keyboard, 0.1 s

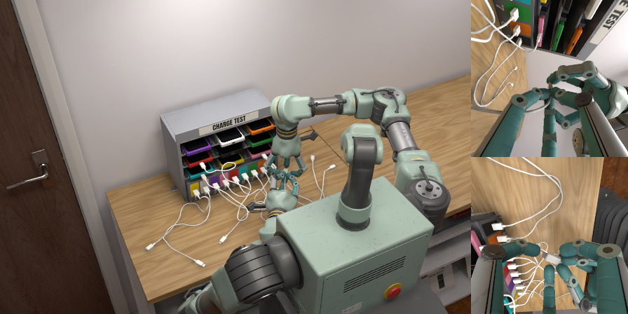R 117 1104 1190, 1 100 -1, -17 -1 -99, 34, tips 0 -24 133, 22 12 132, -22 12 132. L 114 1100 1159, 19 -2 98, -68 -73 12, 0, tips 0 10 147, 5 -5 147, -6 -3 147. Base. Camera 1253, -2 66 75, 100 3 0

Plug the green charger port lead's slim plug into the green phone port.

R> a1 x7 index -1 -1 0 middle 1 -1 0 L> z15
